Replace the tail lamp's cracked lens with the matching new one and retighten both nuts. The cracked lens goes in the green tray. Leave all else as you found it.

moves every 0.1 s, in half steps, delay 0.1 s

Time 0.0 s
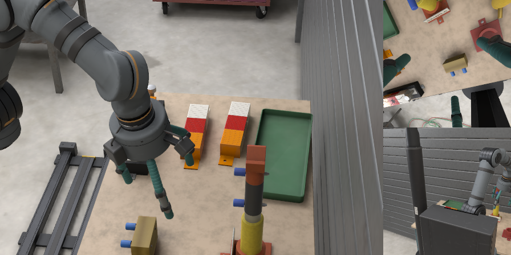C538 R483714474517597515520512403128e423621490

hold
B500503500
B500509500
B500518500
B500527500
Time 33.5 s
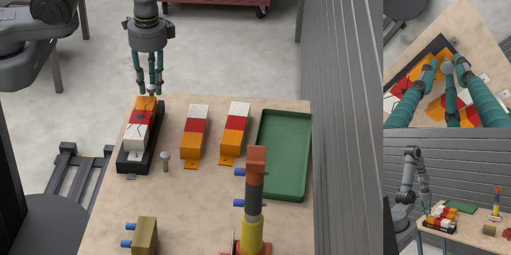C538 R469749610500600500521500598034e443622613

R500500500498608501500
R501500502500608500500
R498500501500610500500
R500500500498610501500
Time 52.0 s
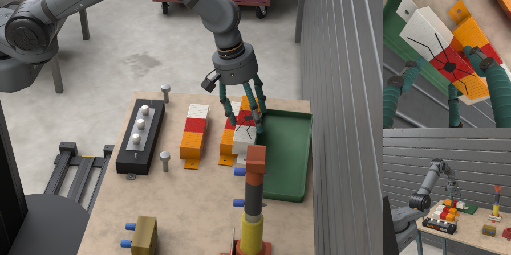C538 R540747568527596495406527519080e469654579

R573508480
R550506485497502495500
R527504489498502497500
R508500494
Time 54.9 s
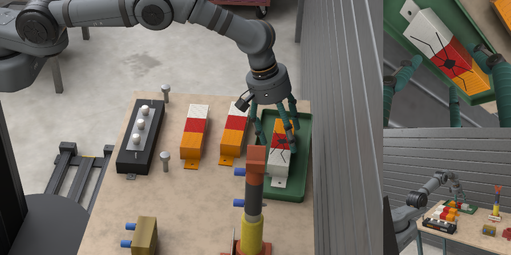C538 R554758565529595492407530521093e478672581

R482482510511534502500
R480492516517556503500
R473494521521574503500
R468494524523586502500
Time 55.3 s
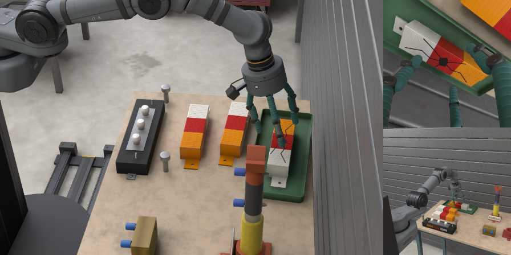C538 R550754567525597493418525552093e476666582

R465496524524590503500
R467498522522592504500
R470500523521594505500
R468498524518594505500e494486509
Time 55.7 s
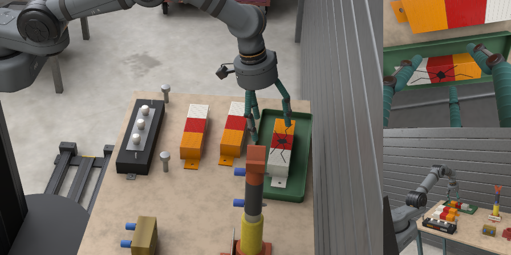C538 R543753572519598495472511595093e475659584

R468498524518592505500e493484507
R466498521518594505500
R468500524516594506500
R469500526512592507500
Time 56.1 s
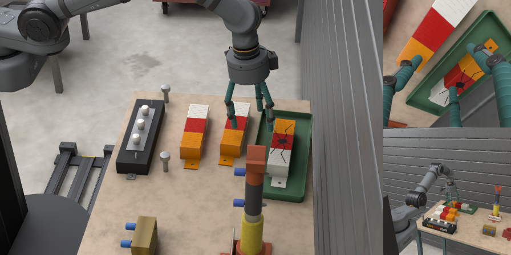C538 R536753577513599497542498591093e474655587

R470498523510594508500
R470498523510594508500
R469500521507594507500
R470502520506588508500
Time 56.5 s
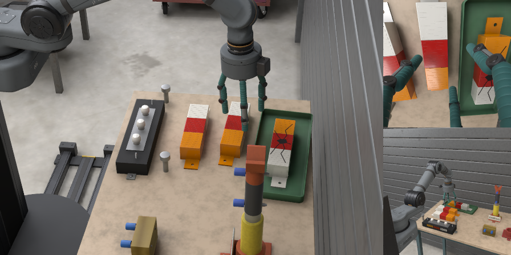C538 R529753582506600498591495540093e473652590

R475500520504574507500
R478500515503560505500
R485500510502546503500
R491500508501530504500
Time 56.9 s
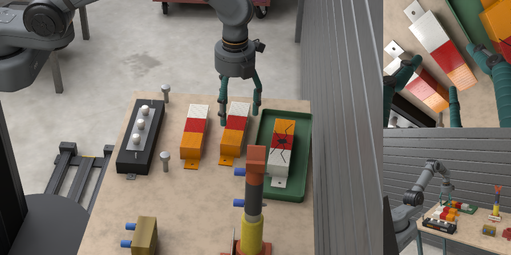C538 R523753586501600500599499484093e472649593

R496500505499514503500
hold
hold
R499514498
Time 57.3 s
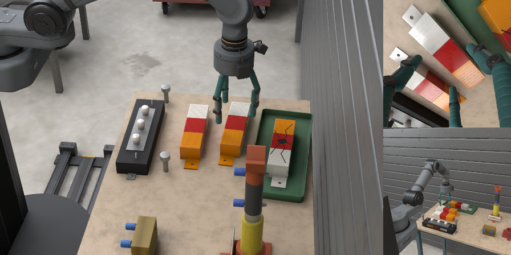C538 R523753587500600500598500478093e472649594

R499532498
R500546500
R500552500
R500546500
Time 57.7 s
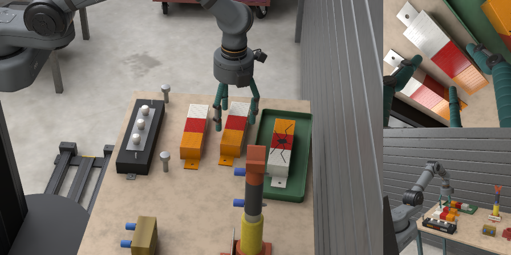C538 R523762587500600500598500478093e475654594

R500534500
R500518500
hold
hold
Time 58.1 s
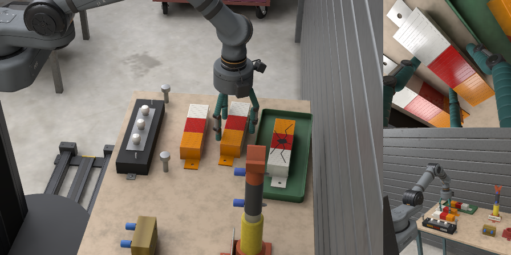C538 R523767587500600500598500478093e476657593

hold
R500500500500500500460
R500500500500500500460
R500500500500500500460
R500500500500500500460
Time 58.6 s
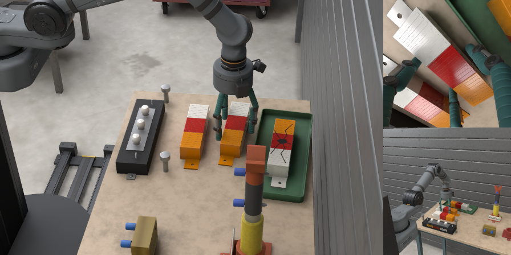C538 R523767587500600500598500478083e476657593

R500500500500500500460
R500500500500500500490
R500500500500500500490
R498500501500500500490
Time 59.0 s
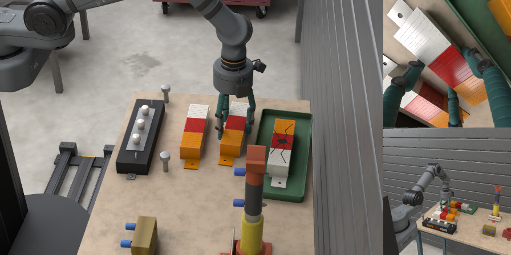C538 R523766587500600500598500478074e476657593

R498494501
R500482500
R497464499500490500500
R487444499500474500500
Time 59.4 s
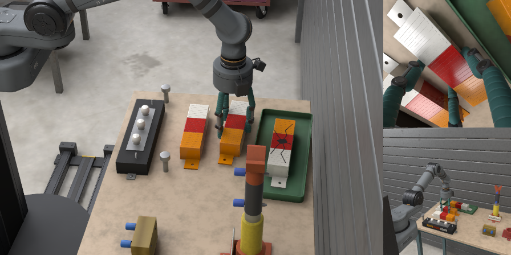C538 R523765587500600500598500478073e476656593

R476440497500454500500
R464448493501432502500
R457460493501416502500
R455470494501412502500
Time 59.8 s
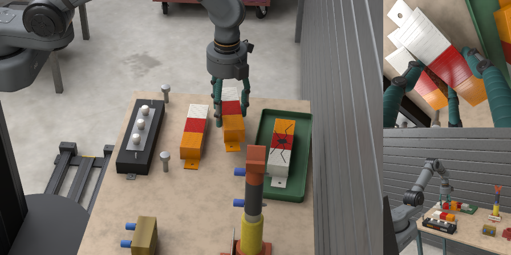C538 R518753586501600499599499513073e469645593

R456478496501412502500
R455482494499412503500
R457486493499412503500
R455490494501412502500
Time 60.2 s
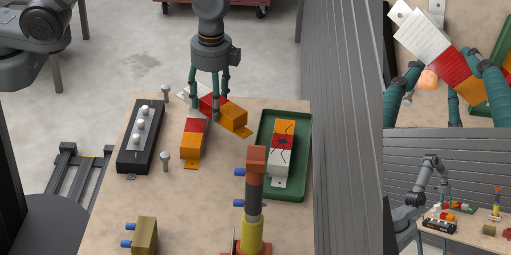C538 R508747585501600499569500573073e462637590

R455492494501410502500
R455492494500410500500
R457494493500412500500
R457496493501412502500e468488481
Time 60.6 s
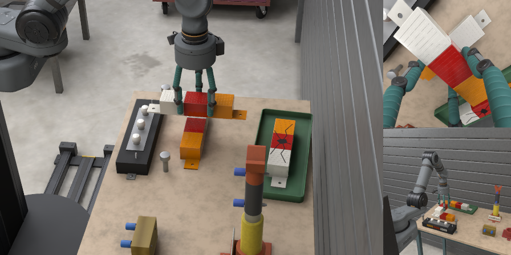C538 R498745583501600499507501600073e454632588

R458496495501412502500
R455496494501412502500
R456498496499412503500
R456500496499412503500
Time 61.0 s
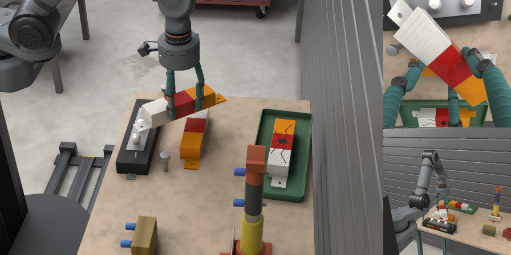C538 R488745582501600500443501582073e447628585

R462500494500420500500
R467500494500432500500
R473500496501446502500
R479500497501458502500
